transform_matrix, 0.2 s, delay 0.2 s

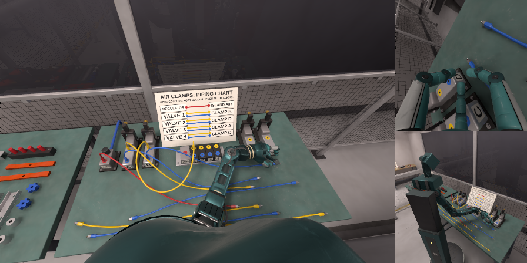R 217 -560 78, -29 -74 -61, 21 58 -79, 26, tips 0 -21 152, 19 11 153, -18 11 153. Base. Head -34 51. Camera 93 -43 750, 52 -35 -78, -56 -83 0
matrix: -0.934 0.215 -0.285 0.217 0.357 0.575 -0.736 -0.560 0.006 -0.789 -0.614 0.078; gripper: 0.026; thumb: 0.000 -0.021 0.152; index: 0.019 0.011 0.153; middle: -0.018 0.011 0.153
base: 0.000 0.000 0.000
head: -0.593 0.889

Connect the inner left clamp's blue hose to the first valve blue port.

matrix: -0.933 0.220 -0.286 0.209 0.361 0.573 -0.736 -0.569 0.002 -0.790 -0.614 0.064; index: 0.019 0.011 0.152; middle: -0.018 0.010 0.153
